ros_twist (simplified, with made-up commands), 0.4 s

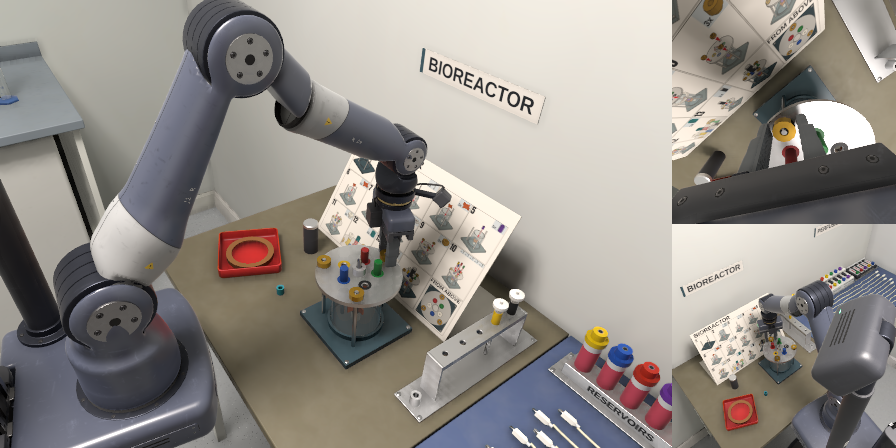R 538 52 156, -1 0 -100, -23 -97 0, 33. Base. Camera 132 -557 772, 35 72 -60, 91 -42 2

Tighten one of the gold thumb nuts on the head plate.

twist: {linear: {x: -0.001, y: 0.001, z: 0.000}, angular: {x: 0.00, y: 0.00, z: 0.01}}
gripper: {position: 0.000}
cmd_vel: {linear: {x: 0.000, y: 0.000}, angular: {z: 0.000}}
